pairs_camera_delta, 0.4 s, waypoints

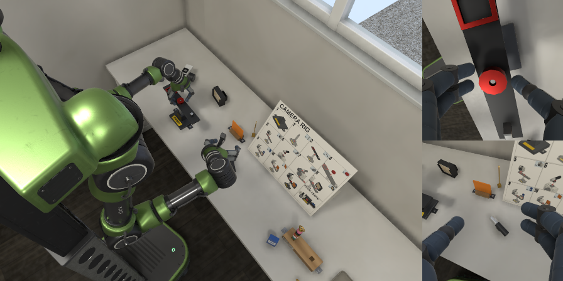R 54 21 1206, 36 -23 90, 88 40 -25, 69, tips 0 -44 146, 12 42 147, -12 42 147. L -145 -192 1500, -8 54 84, 96 -18 21, 44, tips 0 32 145, 12 -29 146, -12 -30 146. Base. Camera 2124, 0 -53 -85

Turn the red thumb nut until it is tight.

R: position x=+0 y=+0 z=+0 grip=+1 thumb thumb_x=+0 thumb_y=+0 thumb_z=-1 index index_x=+0 index_y=+0 index_z=+0 middle middle_x=+0 middle_y=+0 middle_z=+0 | L: position x=+2 y=+1 z=+1 rotation rx=+0.4 ry=-6.4 rz=-12.0 grip=-3 thumb thumb_x=+0 thumb_y=-4 thumb_z=+0 index index_x=+0 index_y=+3 index_z=+0 middle middle_x=+0 middle_y=+4 middle_z=+0 | base forward=+0 left=+0 turn_left=+0.0
